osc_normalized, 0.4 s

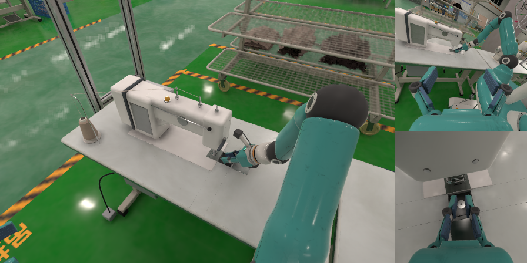R 376 -523 689, 72 4 -70, 6 -100 0, 17. L 447 66 938, -10 -99 -13, -94 5 33, 96. Camera 115 -60 1357, 47 -52 -71, -74 -67 0

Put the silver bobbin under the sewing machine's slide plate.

[-0.087, -0.020, 0.146, -0.001, 0.017, 0.000, 0.32, 0.000, 0.000, 0.000, 0.000, 0.000, 0.000, -1.00]
